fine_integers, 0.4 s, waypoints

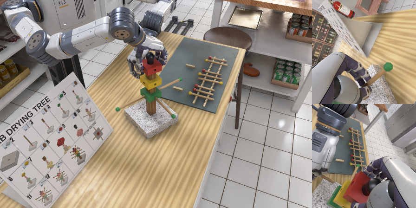R 663 -48 290, 0 0 -100, 16 99 0, 54, tips 16 13 124, 21 83 126, 4 81 125, -13 80 122, -27 79 109. L 558 4 151, 30 -4 -95, 14 99 0, 3, tips 14 -38 124, 24 -56 125, 6 -57 125, -10 -43 56, -22 -41 51. Base. Camera 1229 -622 882, -48 52 -70, 73 68 1
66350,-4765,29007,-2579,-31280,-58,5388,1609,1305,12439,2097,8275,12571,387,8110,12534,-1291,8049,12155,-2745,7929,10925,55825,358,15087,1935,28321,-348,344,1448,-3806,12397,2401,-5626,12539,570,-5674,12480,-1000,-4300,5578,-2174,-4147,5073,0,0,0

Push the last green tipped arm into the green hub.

66316,-4797,28131,-2762,-31303,-11,3888,1709,4805,11539,2097,6275,12271,387,6910,12234,-1191,7549,12055,-2745,7729,10925,55995,-2484,15722,2459,28237,-484,0,1765,-6197,11403,2101,-4226,11939,570,-4474,11980,-1012,-4328,5558,-2106,-4067,5124,1,3,-1
